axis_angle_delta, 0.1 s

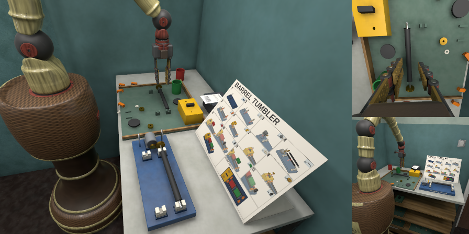R 555 10 155, 0 -1 -100, -100 -9 0, 36. Base. Camera 449 -859 604, 17 77 -62, 98 -18 4

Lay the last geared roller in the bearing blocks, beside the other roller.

position: 0.3 2.8 -2.9; rotation: 0.99 -0.11 0.03 0.6
base: 0.0 0.0 0.0
